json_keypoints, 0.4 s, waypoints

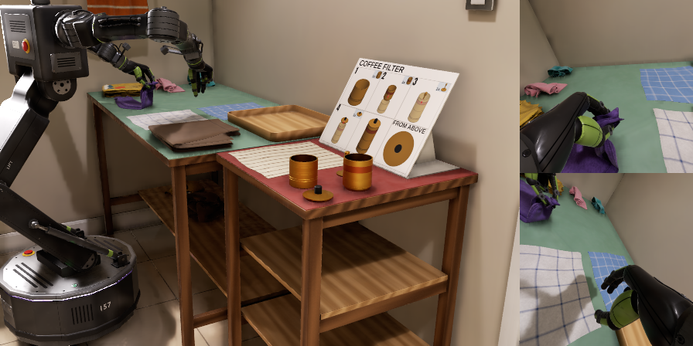R 464 -280 895, 6 5 -100, 87 49 8, 39, tips 15 20 125, 24 74 126, 6 74 125, -10 41 66, -21 39 59. L 486 67 871, 18 -46 -87, -98 -17 -11, 1, tips 18 -44 121, 24 -61 126, 6 -61 124, -10 -43 56, -22 -42 51. Base. Camera -856 -1862 1243, 69 66 -31, 69 -72 -1
{"right": {"points": [456.1, -286.0, 1014.5, 438.3, -294.6, 892.5, 489.5, -265.4, 897.3], "thumb": [14.6, 19.6, 124.5], "index": [24.0, 73.9, 125.7], "middle": [6.2, 73.6, 125.2], "ring": [-9.8, 40.6, 65.8], "little": [-21.5, 39.2, 59.4]}, "left": {"points": [464.7, 121.5, 975.3, 475.7, 64.8, 869.6, 496.8, 68.4, 872.1], "thumb": [18.3, -44.4, 121.3], "index": [23.9, -61.0, 126.1], "middle": [5.7, -60.7, 124.0], "ring": [-9.9, -43.3, 55.8], "little": [-21.9, -42.0, 50.7]}, "base": [0.0, 0.0, 0.000]}

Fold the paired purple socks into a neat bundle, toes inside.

{"right": {"points": [455.8, -285.3, 1015.0, 437.8, -293.9, 893.0, 489.4, -264.6, 897.8], "thumb": [14.6, 19.7, 124.5], "index": [24.1, 73.8, 125.7], "middle": [6.2, 74.1, 125.2], "ring": [-9.8, 40.7, 65.9], "little": [-21.3, 39.2, 59.4]}, "left": {"points": [445.3, 174.9, 943.3, 464.8, 100.8, 850.4, 484.1, 102.0, 855.7], "thumb": [18.3, -63.4, 112.3], "index": [21.1, -44.2, 119.9], "middle": [5.7, -50.7, 120.0], "ring": [-10.1, -43.0, 55.7], "little": [-21.3, -41.1, 51.5]}}
